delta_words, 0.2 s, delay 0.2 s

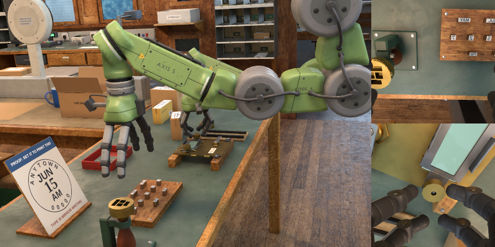R 3 471 1388, -3 98 22, -99 0 -15, 29, tips 19 -23 147, 18 22 146, -18 13 144, -18 -13 144. L -150 350 876, 0 100 0, 33 0 94, 126, tips 18 74 147, 18 -74 147, -18 -74 147, -18 74 147. Base. Camera 535, -2 30 95, 100 7 0

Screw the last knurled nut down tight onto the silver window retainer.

R left 12 near 9 ccw 54 close 1t500500500i500500500m500509502r500491503 L right 0 B500500500
